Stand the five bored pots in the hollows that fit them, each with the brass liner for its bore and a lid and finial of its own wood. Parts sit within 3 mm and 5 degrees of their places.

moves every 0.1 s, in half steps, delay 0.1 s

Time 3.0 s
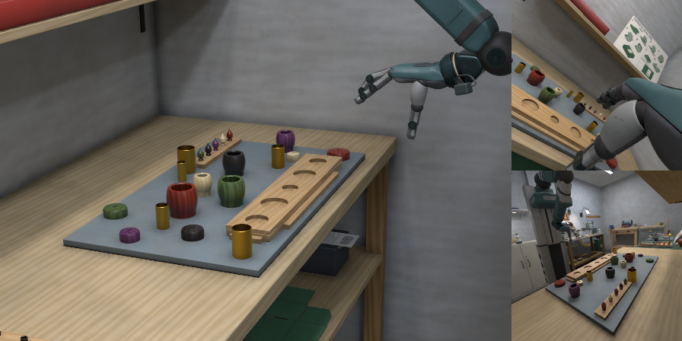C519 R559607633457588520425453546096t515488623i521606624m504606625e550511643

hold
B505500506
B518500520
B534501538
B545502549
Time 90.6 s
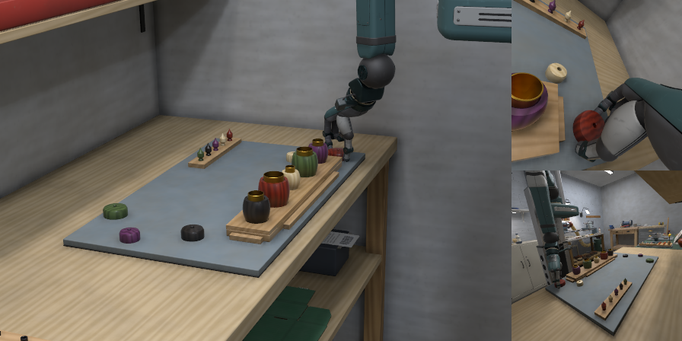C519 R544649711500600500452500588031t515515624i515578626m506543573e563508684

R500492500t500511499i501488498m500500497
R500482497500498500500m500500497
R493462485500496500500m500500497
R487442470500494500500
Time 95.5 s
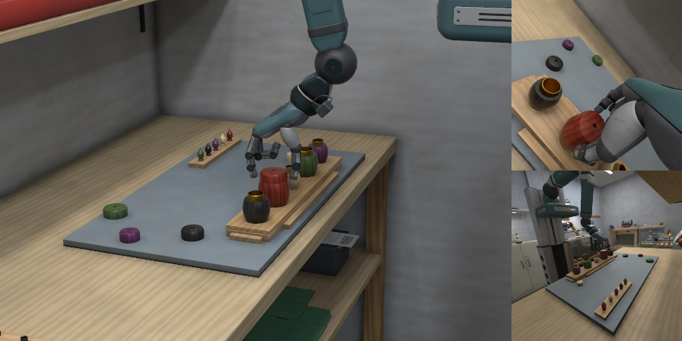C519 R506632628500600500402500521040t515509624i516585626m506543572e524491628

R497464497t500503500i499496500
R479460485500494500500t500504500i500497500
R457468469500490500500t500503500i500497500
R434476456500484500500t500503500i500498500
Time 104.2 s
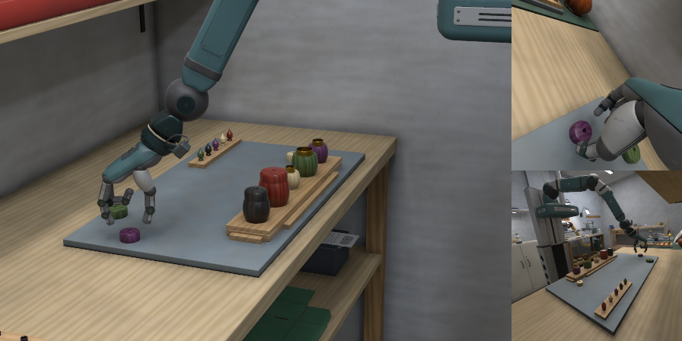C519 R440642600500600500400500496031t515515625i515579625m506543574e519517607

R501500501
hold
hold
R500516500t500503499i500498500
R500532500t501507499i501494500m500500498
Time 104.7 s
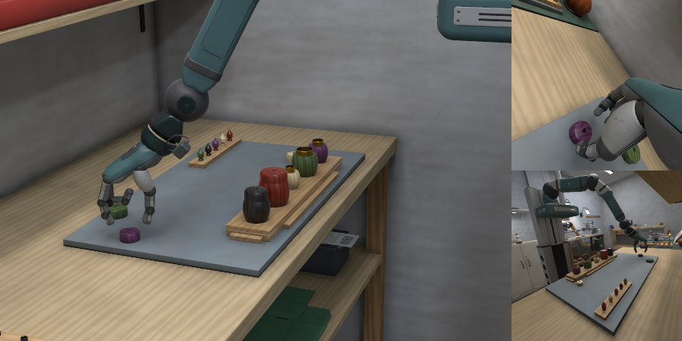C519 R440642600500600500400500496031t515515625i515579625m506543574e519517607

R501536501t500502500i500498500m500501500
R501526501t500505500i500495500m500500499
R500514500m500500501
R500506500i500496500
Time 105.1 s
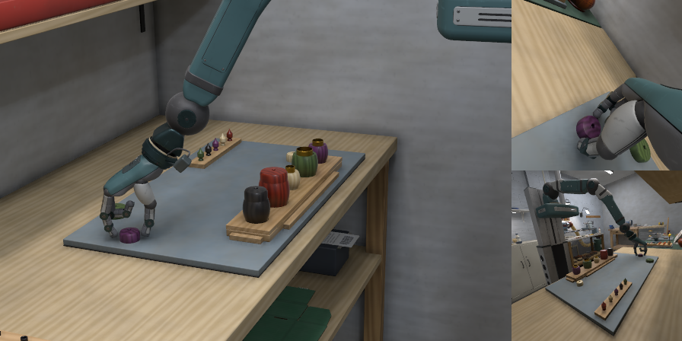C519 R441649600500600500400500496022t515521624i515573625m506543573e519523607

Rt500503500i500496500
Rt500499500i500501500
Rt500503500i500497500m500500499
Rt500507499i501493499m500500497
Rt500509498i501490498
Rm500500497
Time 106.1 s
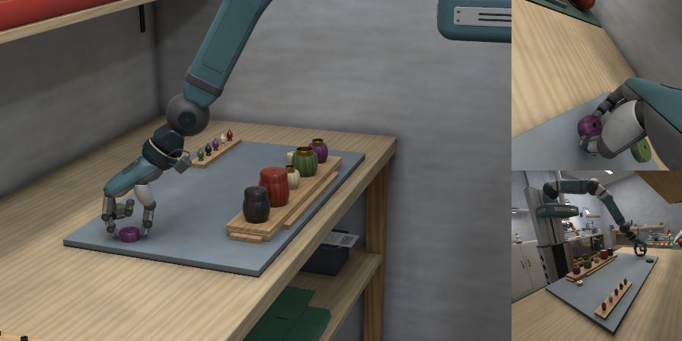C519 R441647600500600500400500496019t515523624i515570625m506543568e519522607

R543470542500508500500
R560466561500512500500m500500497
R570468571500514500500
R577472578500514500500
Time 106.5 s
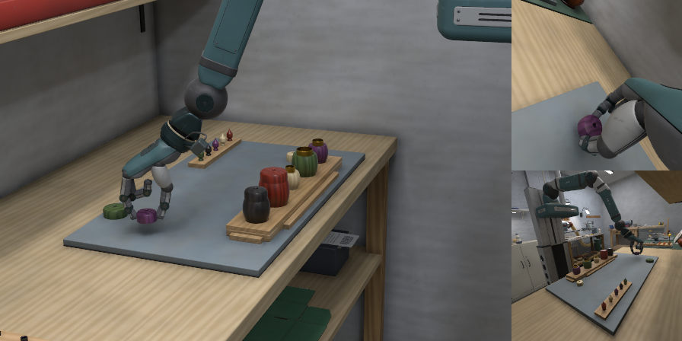C519 R452641611499600500400499503019t515523624i515570625m506543564e519509613

R579476580501516499500m500501498
R580478581500516497500
R580480581500518497500
R580480581500520500500
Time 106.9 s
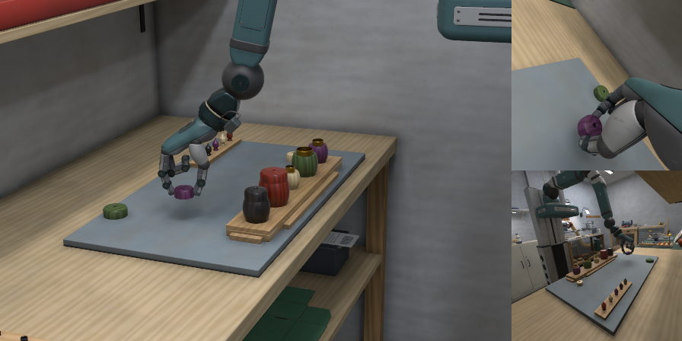C519 R468636627500600500401500515019t515523624i515570625m506544563e521499622

R580480581500520500500
R579478582501520499500
R579478582501522499500
R579478582500524500500
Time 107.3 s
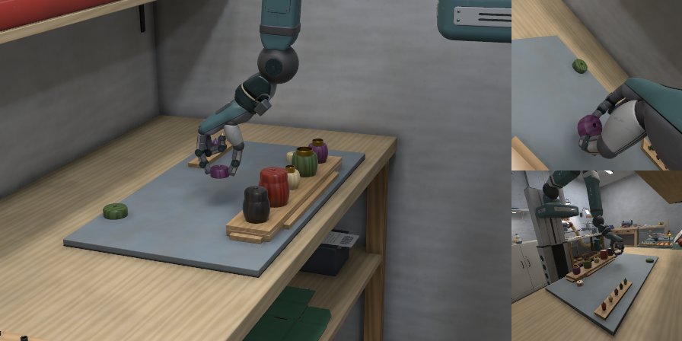C519 R482632641500600500404500527019t515523624i515570625m506544563e524494631

R582480582500524500500
R582480582500524497500
R582480582500526497500
R582480582501526499500
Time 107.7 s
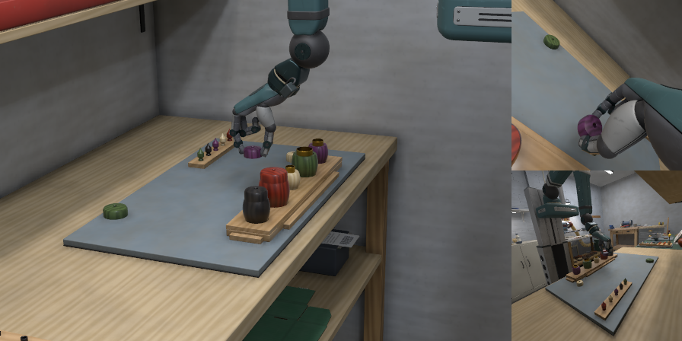C519 R498628657500600500410500544019t515523624i515570625m506544563e530488643

R580482581500526500500
R582488582500528500500
R583494584500530500500
R583500584501530499500
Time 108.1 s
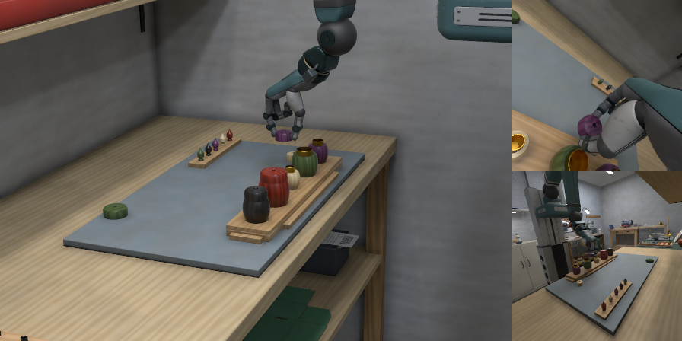C519 R516625675500600500422500563019t515523624i515570625m506544563e542484659

R579504580501528499500
R564506563501522499500
R547504546501516499500
R529502528500510500500
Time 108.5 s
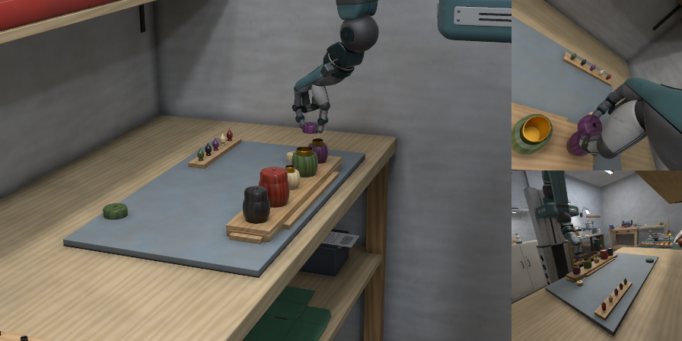C519 R529626687500600500433500574019t515523624i515570625m506544563e550485669

R516502515
R507502507501502499500
hold
hold
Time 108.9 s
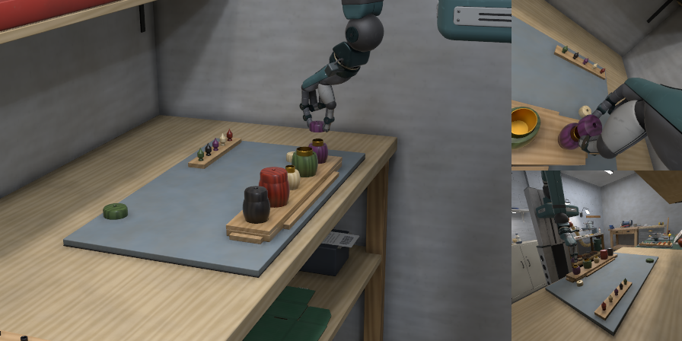C519 R531626689500600500435500576019t515523624i515570625m506544563e552485671

hold
R500512500
R500522500
R500526500
R499520501500500500500
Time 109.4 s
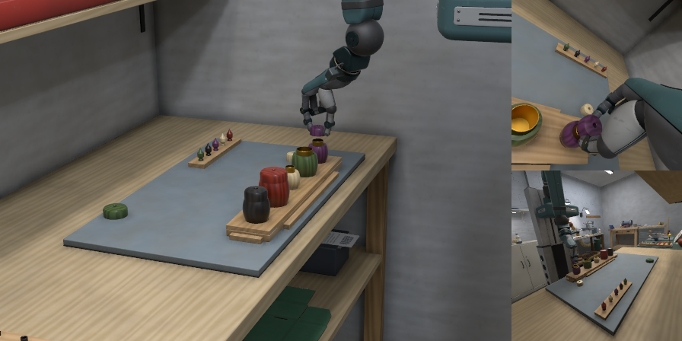C519 R531629689500600500435500576019t515523624i515570625m506544563e551487671

R500518500
R500516500
R500512500
hold
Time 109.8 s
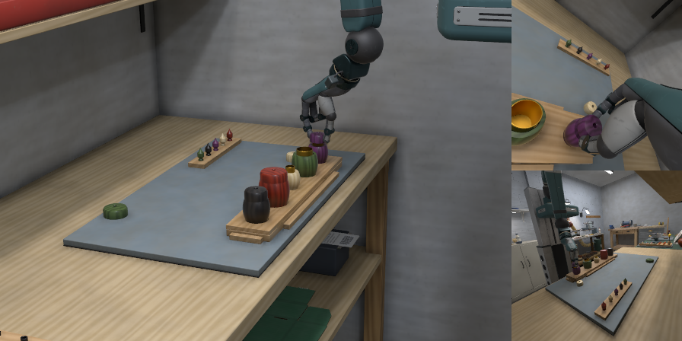C519 R531633689500600500435500576019t515523624i515570625m506544563e551492672

hold
hold
hold
R500504500t501505499i500495499
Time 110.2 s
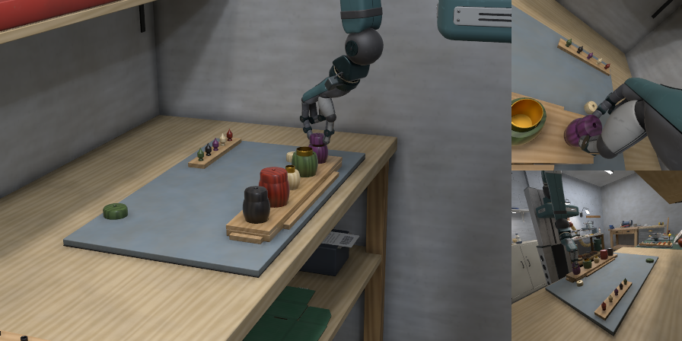C519 R531633689500600500435500576019t515523624i515570625m506544563e551492672

R500508500t501500500i500499500
Rt500498500i500502500
Rt499496500i500504500
Ri500504500
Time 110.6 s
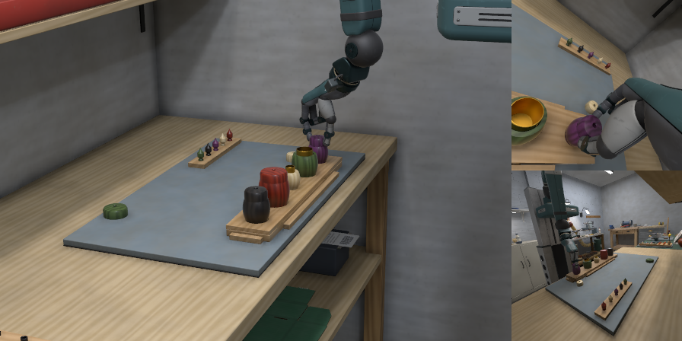C519 R531634689500600500435500576023t516521624i515573625m506544563e550493673

Rm500500501
Rt500498500m500499505
Ri500501500m500499506
R500498500i500501500m500500506
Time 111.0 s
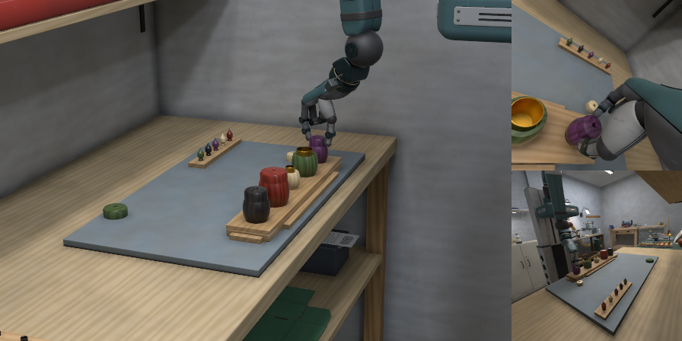C519 R531634689500600500435500576026t515518624i515575625m506544566e550493673

R500482500m500500506
R497466503t500499500i500501500m500500505
R482458524i500501500m500500504
R467466549500502500500
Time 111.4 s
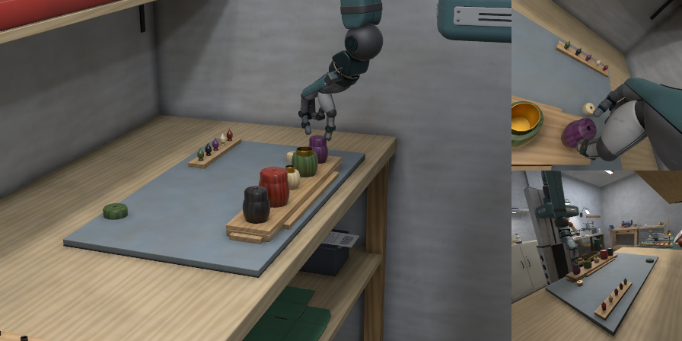C519 R531630690500600500435500576027t515518624i515576625m506543573e551490672

R457484561
R457506561500502500500
R462542553
R468570547
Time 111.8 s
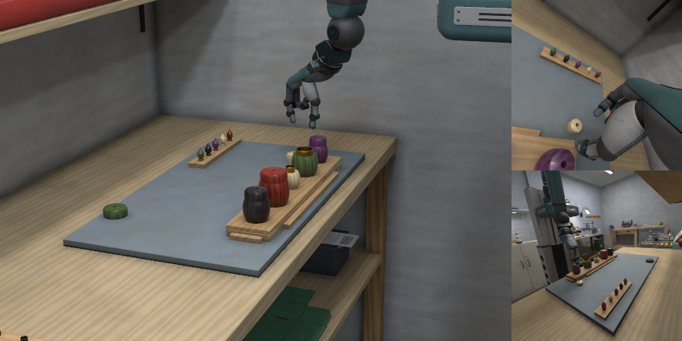C519 R521630703500600500436500576028t515517624i515577625m506544574e552490673

R478572534
R483554523
R490530513
R496516507
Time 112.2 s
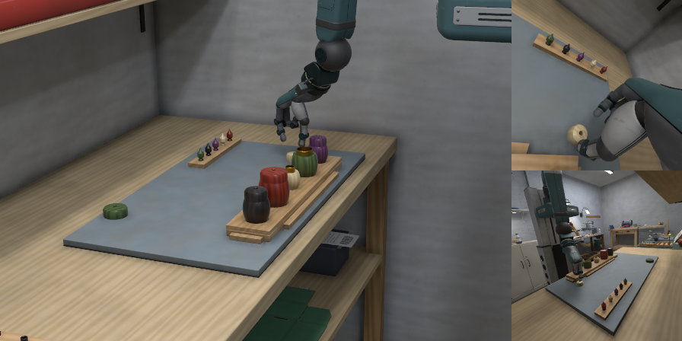C519 R518641708501600500436500577028t515517624i515577625m506544574e550501675

hold
hold
R500500500
hold
R500502500
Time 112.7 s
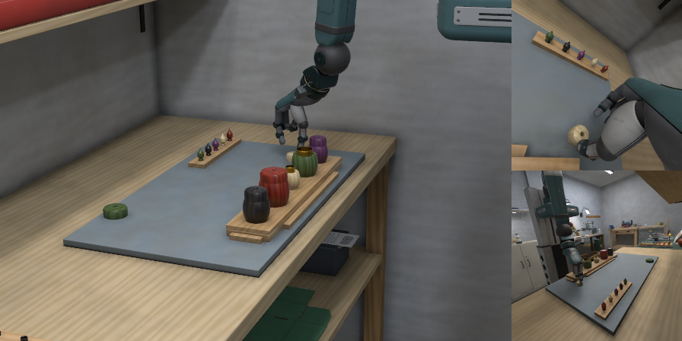C519 R517642709500600500436500577028t515517624i515577625m506544574e550503675

R500510500
R500518500
R500520500
R499516501t500501500
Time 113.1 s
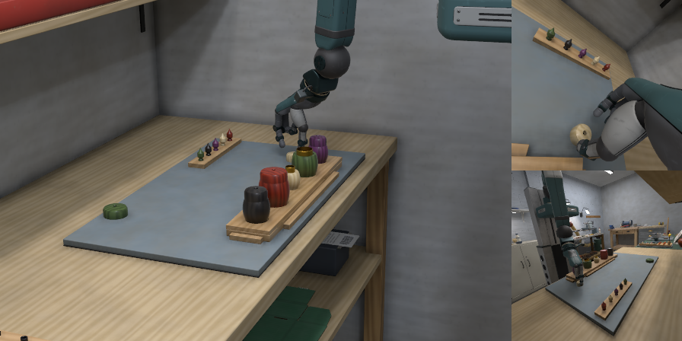C519 R517644709500600500436500577028t515517624i515577625m506544574e550505675

R496508504t500505500i500496500m500500499
R494504506t500503500m499500500
R493500510t500503500m500500499
R493500510t500499500i500501500m500500501
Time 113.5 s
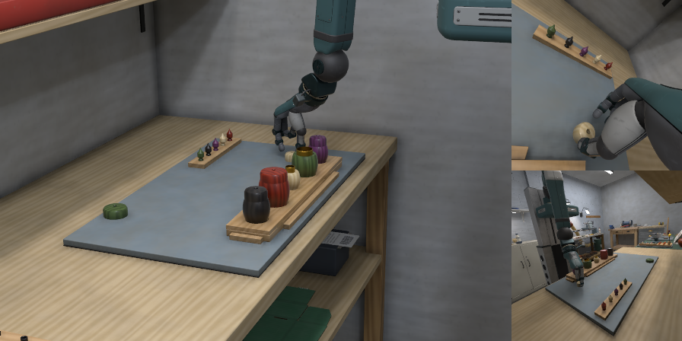C519 R516646710500600500436500577023t515520624i515573625m506543574e550507675

R497502503t500503500i500497500m501500500
R503506497t501507499i501492499m500500497
R504512496t501509499i501491499
R503514497t500503500i500497500m500500501
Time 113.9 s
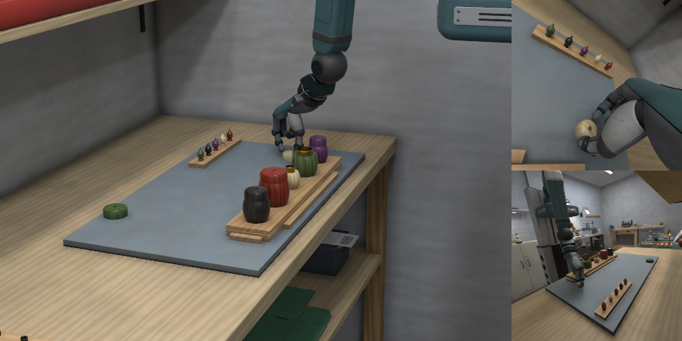C519 R516647710500600500436500577015t516526623i516567625m506543571e550509675

R501512499t499497501i499502501
Rt500501500i500498500m500500502
R500504500t500506499i501493498m500500498
Rt500509498i501490498m500500497
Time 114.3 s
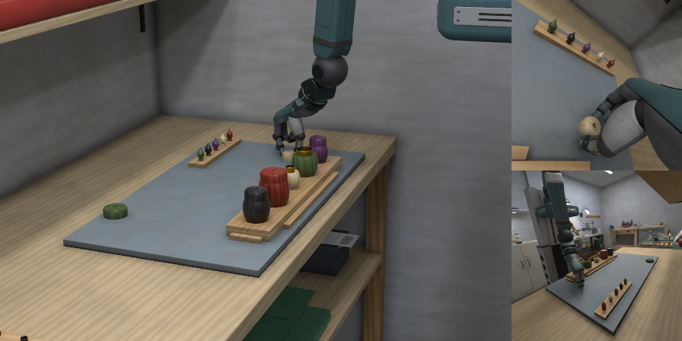C519 R516649710500600500436500577017t515524624i515569625m506543573e550510676

Rt501510498m500500497
Ri501491498m500500497
Rt501510498m500500497
Rm500500497
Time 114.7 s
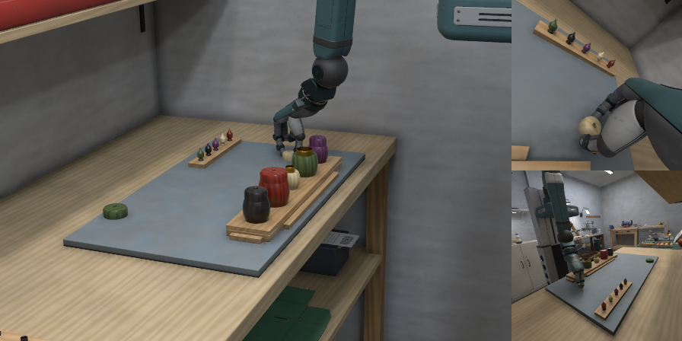C519 R516649710500600500436500577015t515525624i516567625m507543569e550510676

R500498500m500500497
R500492500
R500482497m500500497
R500460483
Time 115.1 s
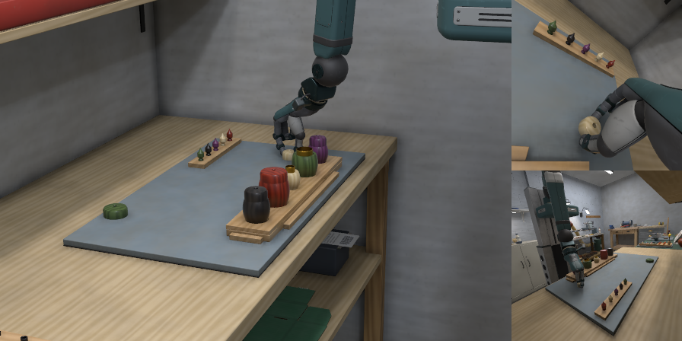C519 R516647710500600500436500577015t515525624i516567625m507543565e550509675

R500438466500496500500
R497420452500492500500m500501498
R496418441500490500500
R498434425500488500500
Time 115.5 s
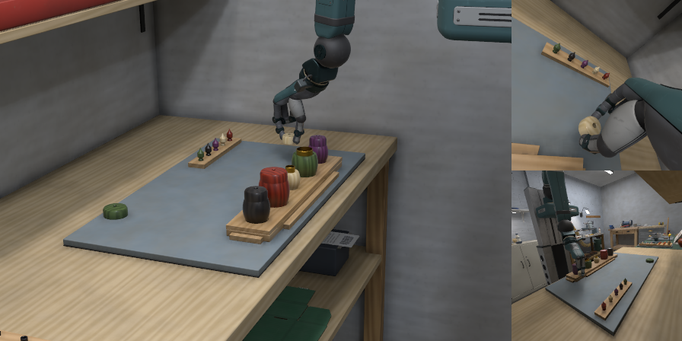C519 R516633701500600501432499574016t515525624i516567625m507544563e548493671

R497456411499486499500
R494472397499482499500
R493480390499480499500
R494488383500478500500
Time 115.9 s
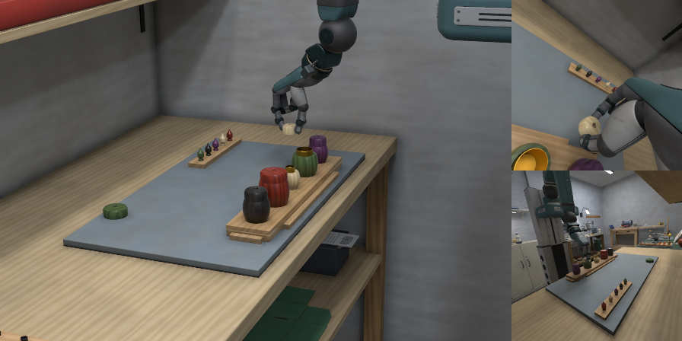C519 R516625681500600500424500565016t515525624i516567625m507544563e544485662

R494498383500476500500
R493504381500474500500
R493508387499474499500
R495510408499478499500
